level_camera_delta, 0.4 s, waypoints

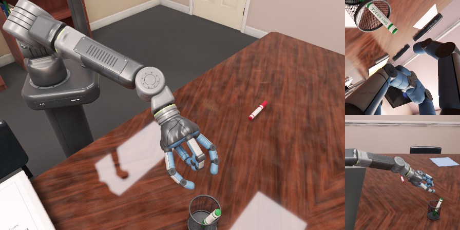R 65 513 337, 49 52 -70, 30 -85 -43, 0, tips 0 28 95, 34 0 146, 0 -6 115, -34 0 146. Camera 722, 0 69 73, 100 0 0

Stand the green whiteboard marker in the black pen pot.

done
